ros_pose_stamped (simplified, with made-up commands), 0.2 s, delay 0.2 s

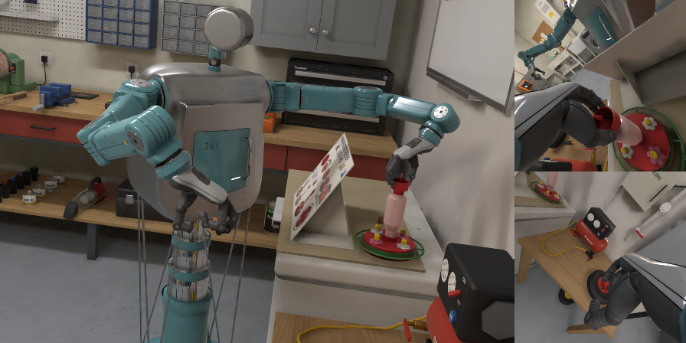R 601 -379 261, 0 0 -100, 61 79 0, 26, tips 16 18 107, 16 75 108, 6 44 74. L 477 400 228, 0 0 -100, 30 95 0, 43, tips 17 -18 124, 25 -76 125, 6 -76 125. Base. Camera 1360 -918 682, -72 62 -29, 62 77 10
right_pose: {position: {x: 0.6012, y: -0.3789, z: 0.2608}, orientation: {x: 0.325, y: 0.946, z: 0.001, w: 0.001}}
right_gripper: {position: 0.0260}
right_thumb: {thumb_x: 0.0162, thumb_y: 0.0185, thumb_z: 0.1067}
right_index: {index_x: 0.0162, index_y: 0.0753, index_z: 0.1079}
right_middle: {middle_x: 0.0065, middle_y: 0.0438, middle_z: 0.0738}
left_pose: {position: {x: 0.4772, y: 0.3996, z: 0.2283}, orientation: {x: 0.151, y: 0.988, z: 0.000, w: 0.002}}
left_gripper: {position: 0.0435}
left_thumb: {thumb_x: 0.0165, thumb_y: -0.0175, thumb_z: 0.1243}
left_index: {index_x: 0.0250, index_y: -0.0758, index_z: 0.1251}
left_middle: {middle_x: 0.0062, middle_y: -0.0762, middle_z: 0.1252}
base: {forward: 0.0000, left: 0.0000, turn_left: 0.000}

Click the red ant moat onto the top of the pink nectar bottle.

right_pose: {position: {x: 0.6009, y: -0.3789, z: 0.2608}, orientation: {x: 0.325, y: 0.946, z: 0.001, w: 0.001}}
right_gripper: {position: 0.0258}
right_thumb: {thumb_x: 0.0161, thumb_y: 0.0186, thumb_z: 0.1067}
right_index: {index_x: 0.0159, index_y: 0.0754, index_z: 0.1079}
right_middle: {middle_x: 0.0065, middle_y: 0.0438, middle_z: 0.0739}
left_pose: {position: {x: 0.4769, y: 0.3994, z: 0.2200}, orientation: {x: 0.151, y: 0.988, z: 0.000, w: 0.002}}
left_gripper: {position: 0.0284}
left_thumb: {thumb_x: 0.0195, thumb_y: -0.0605, thumb_z: 0.1083}
left_index: {index_x: 0.0220, index_y: -0.0538, index_z: 0.1201}
left_middle: {middle_x: 0.0052, middle_y: -0.0542, middle_z: 0.1182}
base: {forward: -0.0002, left: 0.0001, turn_left: 0.000}
